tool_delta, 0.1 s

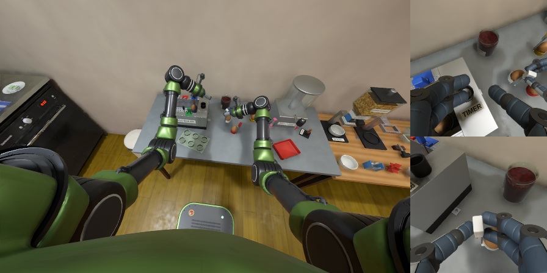R 143 660 601, -39 69 62, 84 0 54, 7, tips 0 -12 145, 12 12 146, -12 12 146. L 1 561 632, 39 78 49, 79 0 -62, 23, tips 0 21 145, 12 -19 147, -12 -20 147. Base. Camera 808, 0 85 53, 100 0 0

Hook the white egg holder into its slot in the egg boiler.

R494527457473500523493t500513494i500490496m500491496 L500500500500500500501t500500500i500500500m500500500
